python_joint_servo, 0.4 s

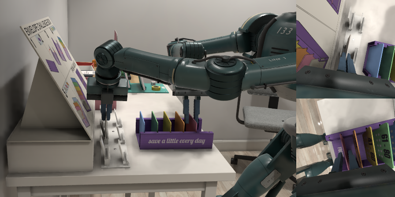R joints 74 26 -80 117 -101 83 -1, 353 4 67, 0 26 -96, 100 -1 0, 18. L joints 80 8 -71 47 -92 81 -55, 613 14 84, 2 -38 -93, -100 1 -3, 2. Torso joints 326. Base. Camera 630 999 414, -13 -95 -27, -99 13 4
right.servo_j([1.295, 0.455, -1.402, 2.045, -1.770, 1.456, -0.012])
right.gripper.move(0.018)
left.servo_j([1.396, 0.143, -1.244, 0.821, -1.605, 1.418, -0.957])
left.gripper.move(0.002)
torso.move(0.326)
base.move(0.000, 0.000, 0.000)

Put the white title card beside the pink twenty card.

right.servo_j([1.308, 0.453, -1.391, 2.048, -1.754, 1.468, -0.007])
left.servo_j([1.409, 0.147, -1.241, 0.831, -1.601, 1.429, -0.947])
left.gripper.move(0.000)
